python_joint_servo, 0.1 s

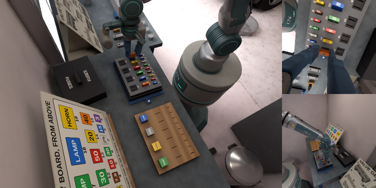R joints 4 11 115 1 54 78, 477 -30 945, 0 1 -100, 99 14 0, 28. Torso joints 64. Camera 602 475 1524, -19 -45 -88, -96 26 7
arm.servo_j([0.071, 0.195, 1.999, 0.009, 0.942, 1.357])
arm.gripper.move(0.028)
torso.move(0.064)

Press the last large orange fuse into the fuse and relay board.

arm.servo_j([0.070, 0.197, 2.001, 0.010, 0.938, 1.357])
arm.gripper.move(0.017)
